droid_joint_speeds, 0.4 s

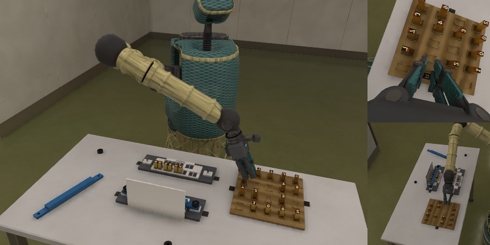R joints 125 22 57 114 113 38 6, 657 118 947, 14 41 -90, 95 -31 0, 18. Torso joints 543. Base. Camera 1622 -180 1703, -87 4 -49, 3 100 2

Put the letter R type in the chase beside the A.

[0.07, 0.10, 0.10, 0.00, 0.13, 0.15, -0.09, 1.00, 0.000, 0.000, 0.000, 0.000]
